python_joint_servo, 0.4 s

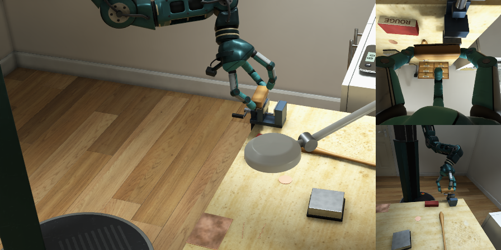R joints 16 24 70 -39 -95 -21, 543 -255 121, 47 -48 -74, 88 35 32, 66, tips 0 -58 152, 45 26 153, -13 7 145. Torso joints 747. Camera -126 -1471 913, 29 79 -54, 92 -38 -6
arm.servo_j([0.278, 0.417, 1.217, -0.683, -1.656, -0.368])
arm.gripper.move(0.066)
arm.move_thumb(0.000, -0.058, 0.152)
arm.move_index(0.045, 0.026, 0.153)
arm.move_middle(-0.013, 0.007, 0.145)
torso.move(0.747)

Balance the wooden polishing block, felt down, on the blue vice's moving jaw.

arm.servo_j([0.195, 0.509, 1.033, -0.665, -1.678, -0.190])
arm.gripper.move(0.051)
arm.move_thumb(0.000, -0.030, 0.148)
arm.move_index(0.012, 0.007, 0.143)
arm.move_middle(-0.012, 0.007, 0.145)
